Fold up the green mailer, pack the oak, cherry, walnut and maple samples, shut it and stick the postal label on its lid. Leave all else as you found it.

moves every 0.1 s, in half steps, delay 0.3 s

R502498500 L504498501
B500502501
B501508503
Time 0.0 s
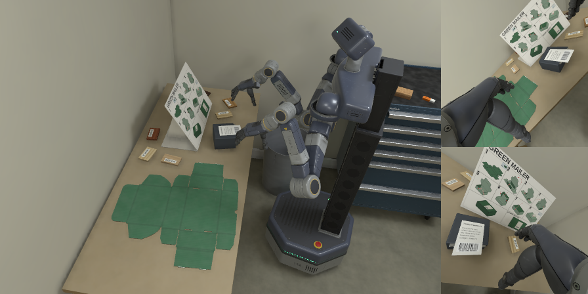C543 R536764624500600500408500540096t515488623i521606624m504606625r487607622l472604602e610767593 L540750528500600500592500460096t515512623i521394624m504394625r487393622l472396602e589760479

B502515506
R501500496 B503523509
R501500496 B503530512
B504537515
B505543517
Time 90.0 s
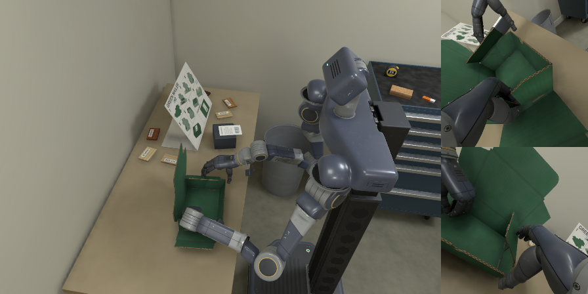C543 R502789514469595502405469506096t515488623i521608623m504606625r487607622l472604602e611781530 L481807464489599502494501400000t517461624i521447625m504449625r487451621l473450609e546762398

R498506500t500508502i500487504m500495500r500495500l500496502
R492506501i500490502
R488508501i500492501l500497501
R486508504t500503501m500495500r500496500
R486508504t500506501i500497501m500499500r500494500l500497502
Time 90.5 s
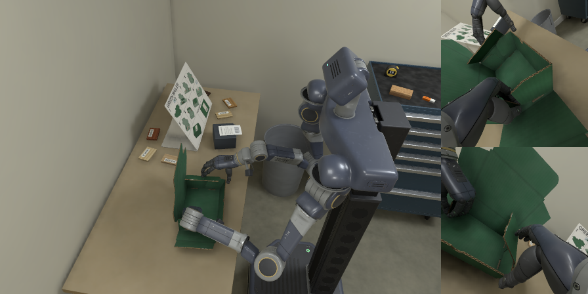C543 R502788514469595502405469506096t515491623i521604625m504604625r487604622l472602604e611781530 L481807464489599502494501400000t517461624i521447625m504449625r487451621l473450609e546762398

R487510506t500513502i500495502m500498500
R489512505t501520502i500492502m500498500
R491512505499500494500i500492502
R493514507501500492500t500512500i500492501m500497500r500498500l500498501
R493516509501500492500t500507500i500494501
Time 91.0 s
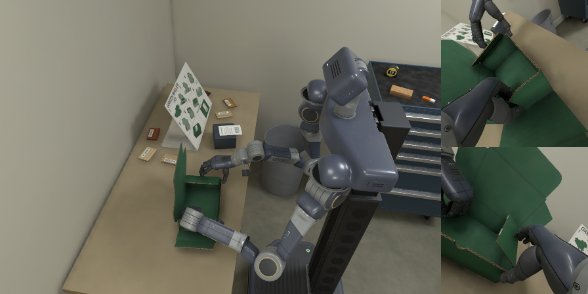C543 R499789514469595502405469506084t515500625i521599626m504599625r487597622l472598606e607782533 L481807464489599502494501400000t517461624i521447625m504449625r487451621l473450609e546762398

R495520509t500504500i500495500m500499500r500498500l500498501
R495522511501502492500t500501500i500498500m500501500
R497524510t500499500i500499500
R497522506499500494500t499497500i500501500m500502501
Rt499499499i500499500m500500501r500498500l500499501
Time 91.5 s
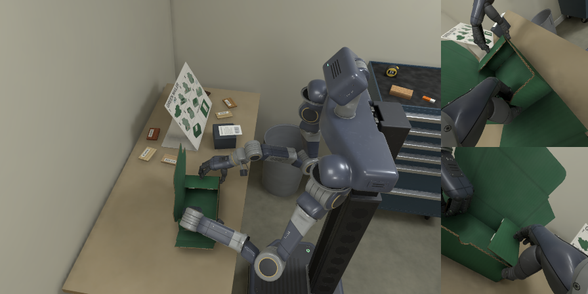C543 R498791515472596501404472505076t515505626i521595626m504597625r488594622l472595607e604782534 L481807464489599502494501400000t517460623i521447625m504449625r487451621l473450609e546762398

Rt499499499i500500499
Rt500499499m500500501
Rt499500500m501499501r500498500l500499500
Rt500501500i500499500m501498501
Rr500498500l500499501 Lt501487495i500506498
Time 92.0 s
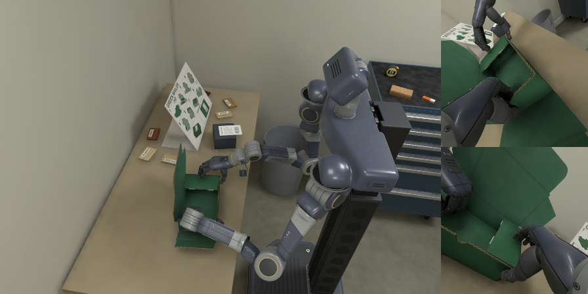C543 R497792515472596502404472506080t515502625i521595626m503598624r488593622l472593608e605782534 L481807464489599502494501400000t517460623i521447625m504449625r487451621l473450609e546762398

R498514502 L500510498t500494498i500503499m500502499
L500504498t500501500i500499500m500499500r500499500
L502502498t500502500i500498500m500498500r500498500l500498500
Lt500503500i500497500m500497500r500497500l500496500
L502488500t500503500i500496500m500496500r500496500l499495500
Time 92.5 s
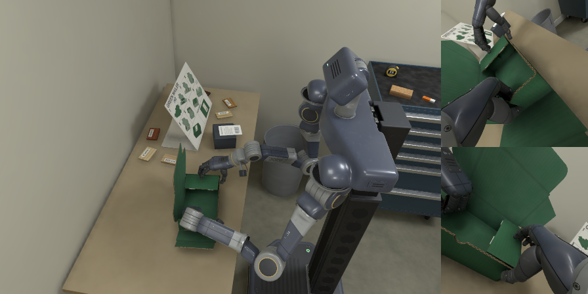C543 R497792515473596502404472506081t515500624i521595625m503598624r488590622l472592608e605782534 L481807463489599501494501400000t517461624i521446625m504449625r487451621l473450609e546762398

L506466501t500510500i500489500m500488500r500486501l499486500
L508438501t499518500i500482500m500480500r500482501l499481501
L512420499i500483500r500479501l500478500
L517412486501496494500t499511500m500488500e487474475
L520416467504492483500
